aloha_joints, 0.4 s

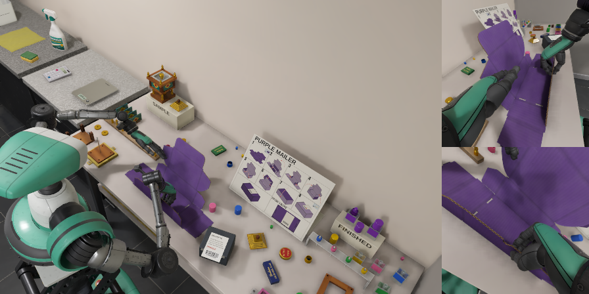R joints 49 25 -57 113 37 -99 51, 419 -16 905, -27 -5 -96, 94 21 -28, 0, tips 15 45 122, 18 57 125, 3 57 123, -13 55 121, -28 56 109. L joints 78 70 -82 99 123 -54 -18, 463 199 964, -32 -39 -86, -75 66 -2, 29, tips 63 -99 77, 26 -139 102, 4 -147 109, -17 -138 104, -39 -116 93. Torso joints 280. Base. Camera -49 -924 2267, 47 53 -71, 79 -62 5
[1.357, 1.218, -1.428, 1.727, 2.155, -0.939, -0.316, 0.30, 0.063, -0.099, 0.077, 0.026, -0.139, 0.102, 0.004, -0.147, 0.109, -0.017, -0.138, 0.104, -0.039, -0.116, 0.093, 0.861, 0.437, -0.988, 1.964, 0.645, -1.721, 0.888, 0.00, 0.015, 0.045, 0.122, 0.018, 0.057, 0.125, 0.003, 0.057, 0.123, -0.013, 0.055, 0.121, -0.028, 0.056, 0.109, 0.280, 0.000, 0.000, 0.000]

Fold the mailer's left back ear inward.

[1.358, 1.216, -1.428, 1.725, 2.155, -0.940, -0.316, 0.00, 0.049, -0.087, 0.091, 0.029, -0.118, 0.118, 0.005, -0.051, 0.107, -0.013, -0.062, 0.114, -0.033, -0.076, 0.106, 0.855, 0.440, -0.993, 1.957, 0.642, -1.718, 0.888, 0.00, 0.019, 0.071, 0.107, 0.020, 0.037, 0.116, 0.004, 0.053, 0.122, -0.012, 0.053, 0.121, -0.028, 0.057, 0.109, 0.280, 0.000, 0.000, 0.000]
